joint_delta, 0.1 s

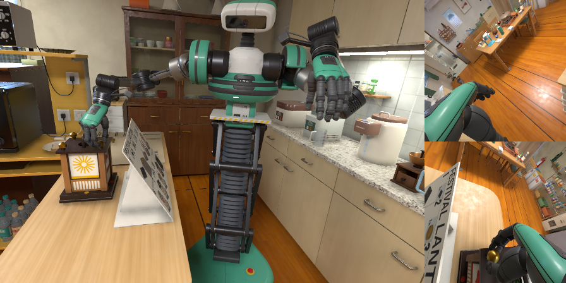R joints -34 64 35 109 60 -69 18, 368 -505 1066, -16 1 -99, 96 -23 -16, 20, tips 14 28 124, 24 62 124, 6 64 125, -10 42 57, -22 41 51. L joints 61 33 -35 103 41 -103 37, 534 167 1268, 0 0 -100, -100 0 0, 96, tips 15 12 123, 21 -106 124, 4 -106 125, -13 -107 122, -28 -104 102. Torso joints 436. Base. Camera 1145 -36 1367, -95 -8 -32, -10 99 6

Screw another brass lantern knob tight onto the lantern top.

R546522433530370403859485t501510498i499497499m500496499r500500500l500500500 L501499499499499500500500 B500500500
